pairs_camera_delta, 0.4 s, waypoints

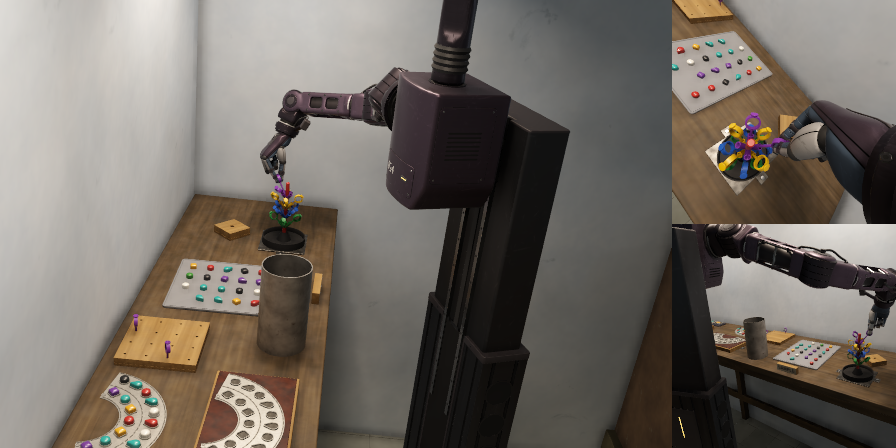R -151 -122 1998, 21 93 29, -94 28 -20, 0, tips 13 36 105, 14 45 106, 6 37 57, -8 35 51, -18 34 47. Base. Camera 1740, 10 -91 -41

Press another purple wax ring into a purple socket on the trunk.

position x=+3 y=+5 z=-1 grip=+1 thumb thumb_x=+1 thumb_y=+6 thumb_z=-2 index index_x=+1 index_y=-6 index_z=-2 middle middle_x=+0 middle_y=+0 middle_z=+1 ring ring_x=-1 ring_y=+0 ring_z=+0 little little_x=+0 little_y=+0 little_z=+0 | base forward=+0 left=+0 turn_left=+0.0
